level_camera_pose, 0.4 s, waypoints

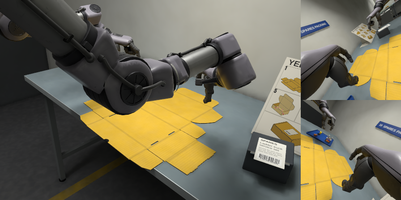R 188 341 725, -3 91 42, -7 -42 90, 45, tips 15 6 122, 24 87 123, 5 44 74, -11 40 66, -27 38 60. L -68 342 991, 42 91 -4, -90 42 9, 29, tips 16 -17 123, 23 -76 123, 5 -45 63, -12 -43 56, -28 -40 51. Base. Camera 1317, 2 47 88, 100 -4 0
R547585431497591542493458590045t500500500i500500500m500500500r500500500l500500500 L483585498542591496410542509029t500500500i500500500m500500500r500500500l500500500 B500500500

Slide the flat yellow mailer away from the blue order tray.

R547595431497591542493458590045t500499500 L483595498542591496410542509044t500511498i501489500m500501508r500502507l501502506
